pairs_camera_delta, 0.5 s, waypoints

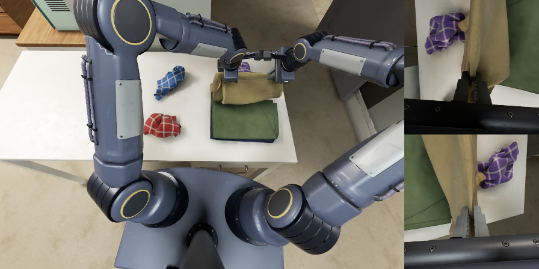R 267 -231 722, -13 3 99, 1 -100 3, 7. L 111 -233 724, 14 3 99, -1 100 -3, 9. Base. Head 9 66. Camera 1556, 0 -41 -91

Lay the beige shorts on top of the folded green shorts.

R: position x=-1 y=+169 z=+31 rotation rx=+8.8 ry=+0.1 rz=+0.2 grip=-2 | L: position x=-1 y=+169 z=+30 rotation rx=+9.0 ry=+0.1 rz=-0.4 grip=-3 | base forward=+0 left=+0 turn_left=+0.0 | head pan=-0.1 tilt=-0.1
